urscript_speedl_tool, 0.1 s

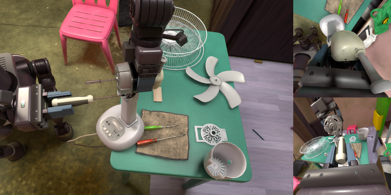R -150 422 223, 97 4 24, 23 8 -97, 25. L 24 394 298, -4 97 -24, 26 -22 -94, 74. Camera 1447, 9 86 51, 99 -10 0

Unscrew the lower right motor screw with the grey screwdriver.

speedl(in_tool([-0.002, 0.016, 0.000, 0.04, -0.01, -2.21]), a=5) # right
rq_move(255) # right
speedl(in_tool([0.000, 0.000, 0.000, 0.00, 0.00, 0.00]), a=5) # left
rq_move(79) # left
